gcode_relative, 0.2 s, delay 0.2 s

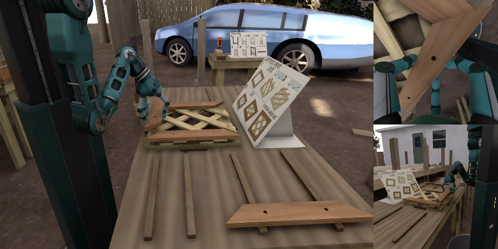R 95 248 936, 0 0 -100, -79 -61 0, 59, tips 0 -51 152, 27 16 147, -27 16 149. Base. Camera 723 -365 1321, -53 72 -45, 81 59 -1

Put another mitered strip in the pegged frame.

G91 G1 X-2.3 Y-2.0 Z-7.2 A0.7 B-0.1 C0.0 S44.3
